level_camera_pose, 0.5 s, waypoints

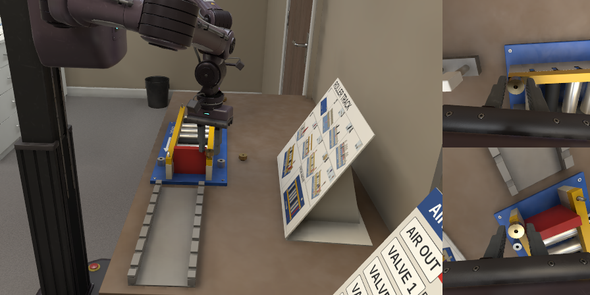R -17 482 1045, 0 100 0, -93 0 37, 32. L -13 493 1441, 0 100 0, -15 0 -99, 32. Base. Camera 573, 1 42 91, 100 -3 0
R496620511500600500407500537032 L497623610500600500485500401032 B500500500

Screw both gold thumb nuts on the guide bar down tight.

R496620511500600499411500455032 L497623610500600500567500426032
